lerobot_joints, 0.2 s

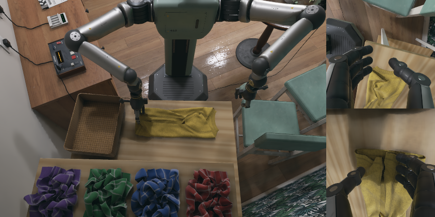R joints 105 53 -123 125 -57 -27 -27, 515 -250 793, 42 1 -91, -91 -3 -42, 58, tips 0 -39 145, 23 37 147, 0 37 147, -23 37 147. L joints 131 55 -135 120 -71 15 -21, 450 319 881, -1 0 -100, 99 17 -1, 30, tips 0 25 145, 23 -23 147, 0 -23 146, -23 -23 146. Torso joints 631. Base. Camera 958 -72 2008, -38 -3 -93, -2 100 -3
{"right_j1.pos": 105.4, "right_j2.pos": 53.2, "right_j3.pos": -123.2, "right_j4.pos": 124.8, "right_j5.pos": -57.3, "right_j6.pos": -26.8, "right_j7.pos": -26.7, "right_grip.pos": 46, "right_thumb_x.pos": 0.0, "right_thumb_y.pos": -39.1, "right_thumb_z.pos": 145.2, "right_index_x.pos": 23.0, "right_index_y.pos": 36.7, "right_index_z.pos": 147.0, "right_middle_x.pos": 0.0, "right_middle_y.pos": 36.9, "right_middle_z.pos": 146.8, "right_ring_x.pos": -23.0, "right_ring_y.pos": 36.7, "right_ring_z.pos": 147.2, "left_j1.pos": 131.0, "left_j2.pos": 54.8, "left_j3.pos": -134.6, "left_j4.pos": 120.2, "left_j5.pos": -71.1, "left_j6.pos": 14.7, "left_j7.pos": -21.3, "left_grip.pos": 24, "left_thumb_x.pos": 0.0, "left_thumb_y.pos": 24.8, "left_thumb_z.pos": 144.7, "left_index_x.pos": 23.0, "left_index_y.pos": -23.1, "left_index_z.pos": 146.5, "left_middle_x.pos": 0.0, "left_middle_y.pos": -22.9, "left_middle_z.pos": 146.4, "left_ring_x.pos": -23.0, "left_ring_y.pos": -23.2, "left_ring_z.pos": 146.2, "t1.pos": 630.7, "forward.pos": 0.0, "left.pos": 0.0, "turn_left.pos": 0.0}

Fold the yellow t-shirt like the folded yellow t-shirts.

{"right_j1.pos": 107.4, "right_j2.pos": 52.2, "right_j3.pos": -122.4, "right_j4.pos": 123.1, "right_j5.pos": -59.6, "right_j6.pos": -20.3, "right_j7.pos": -32.4, "right_grip.pos": 47, "right_thumb_x.pos": 0.0, "right_thumb_y.pos": -39.4, "right_thumb_z.pos": 145.2, "right_index_x.pos": 23.0, "right_index_y.pos": 36.4, "right_index_z.pos": 147.0, "right_middle_x.pos": 0.0, "right_middle_y.pos": 36.6, "right_middle_z.pos": 146.8, "right_ring_x.pos": -23.0, "right_ring_y.pos": 37.1, "right_ring_z.pos": 147.2, "left_j1.pos": 130.9, "left_j2.pos": 54.8, "left_j3.pos": -134.6, "left_j4.pos": 120.2, "left_j5.pos": -71.1, "left_j6.pos": 14.7, "left_j7.pos": -21.4, "left_grip.pos": 24, "left_thumb_x.pos": 0.0, "left_thumb_y.pos": 25.7, "left_thumb_z.pos": 144.3, "left_index_x.pos": 23.0, "left_index_y.pos": -22.6, "left_index_z.pos": 146.3, "left_middle_x.pos": 0.0, "left_middle_y.pos": -22.6, "left_middle_z.pos": 146.3, "left_ring_x.pos": -23.0, "left_ring_y.pos": -23.3, "left_ring_z.pos": 146.1, "t1.pos": 630.8, "forward.pos": 0.0, "left.pos": 0.0, "turn_left.pos": 0.0}
